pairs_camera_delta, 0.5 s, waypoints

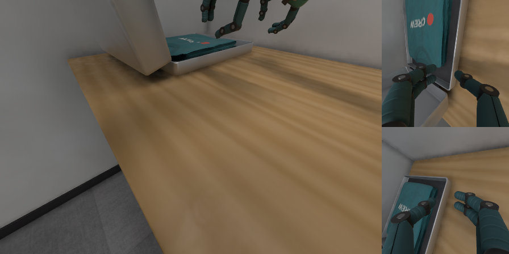R 266 -362 464, -8 1 100, 77 63 6, 34, tips 0 -26 145, 12 25 146, -12 25 147. L 62 -274 358, -39 23 89, 54 84 2, 34, tips 0 26 146, 12 -25 146, -12 -25 147. Base. Head 0 42. Camera 161, 0 -74 -67

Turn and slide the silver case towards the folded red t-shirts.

R: position x=-25 y=+11 z=+83 rotation rx=+0.0 ry=-0.4 rz=-0.4 thumb thumb_x=+0 thumb_y=+0 thumb_z=+0 index index_x=+0 index_y=+0 index_z=+0 middle middle_x=+0 middle_y=+0 middle_z=+0 | L: position x=-17 y=+36 z=+54 rotation rx=+0.5 ry=-0.4 rz=-0.3 grip=-1 thumb thumb_x=+0 thumb_y=+0 thumb_z=+0 index index_x=+0 index_y=+0 index_z=+0 middle middle_x=+0 middle_y=+0 middle_z=+0 | base forward=+0 left=+0 turn_left=+0.0
